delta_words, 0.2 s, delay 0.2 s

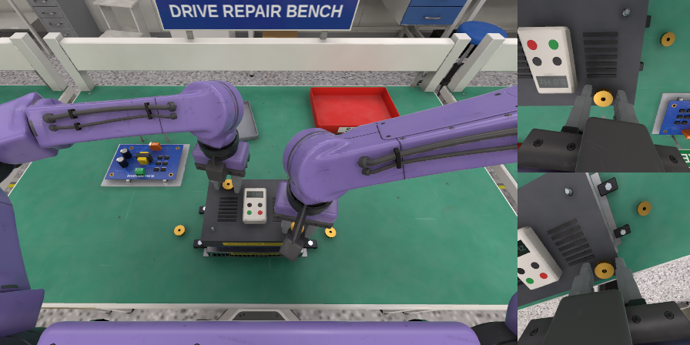R 76 441 172, 0 100 0, 98 0 -20, 34. L -68 440 273, 0 100 0, -98 0 20, 34. Base. Head 0 56. Camera 575, 0 82 57, 100 0 0

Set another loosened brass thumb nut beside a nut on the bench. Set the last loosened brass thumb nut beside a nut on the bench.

R right 0 cw 14 close 20 L right 0 cw 14 close 20 B500500500 E500500
